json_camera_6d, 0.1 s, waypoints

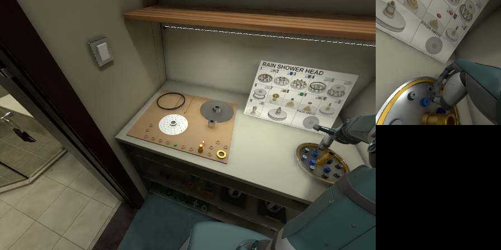R 602 97 662, -2 71 70, 73 -47 49, 4, tips 18 33 106, 18 60 108, 6 45 64. Base. Camera 581, 0 -70 -71
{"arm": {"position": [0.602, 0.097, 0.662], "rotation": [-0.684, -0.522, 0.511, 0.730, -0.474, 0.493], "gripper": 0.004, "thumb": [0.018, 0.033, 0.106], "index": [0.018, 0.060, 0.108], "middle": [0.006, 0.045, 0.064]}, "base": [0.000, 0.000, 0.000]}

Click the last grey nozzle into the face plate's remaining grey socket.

{"arm": {"position": [0.604, 0.100, 0.664], "rotation": [-0.691, -0.517, 0.505, 0.723, -0.482, 0.496], "gripper": 0.000, "thumb": [0.018, 0.035, 0.105], "index": [0.018, 0.056, 0.107], "middle": [0.006, 0.045, 0.064]}, "base": [0.000, 0.000, 0.000]}
